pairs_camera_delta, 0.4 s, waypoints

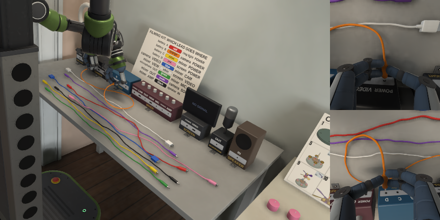R -244 -121 1448, -23 81 54, -77 -49 41, 3, tips 0 -11 127, 12 9 130, -12 10 130. L -409 -222 1643, -14 88 46, -68 -42 60, 3, tips 0 10 127, 12 -10 130, -12 -11 131. Base. Camera 742, 18 -85 -50

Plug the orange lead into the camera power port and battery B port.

R: position x=+0 y=+0 z=+0 grip=-3 thumb thumb_x=+0 thumb_y=+10 thumb_z=-6 index index_x=+0 index_y=-10 index_z=-6 middle middle_x=+0 middle_y=-10 middle_z=-6 | L: position x=+9 y=-7 z=+7 rotation rx=+0.0 ry=+0.0 rz=+0.0 grip=-3 thumb thumb_x=+0 thumb_y=-10 thumb_z=-5 index index_x=+0 index_y=+9 index_z=-5 middle middle_x=+0 middle_y=+9 middle_z=-5 | base forward=+0 left=+0 turn_left=+0.0
